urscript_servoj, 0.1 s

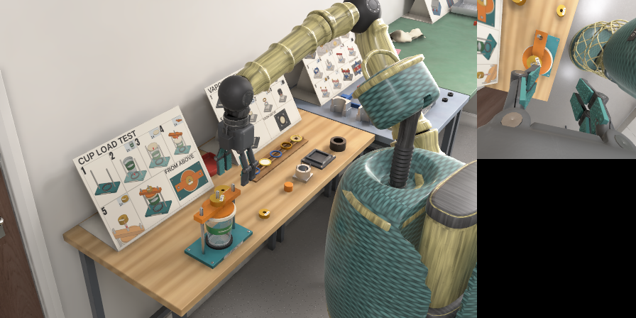R joints 142 8 83 110 -40 -76 -7, 396 217 291, -1 1 -100, -99 -16 1, 68. Torso joints 477. Camera -505 1040 1139, 61 -56 -55, -68 -73 -1
servoj([2.4792, 0.1391, 1.4455, 1.9257, -0.6915, -1.3210, -0.1205])
rq_move(101)
set_torso([0.477])

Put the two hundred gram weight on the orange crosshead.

halt
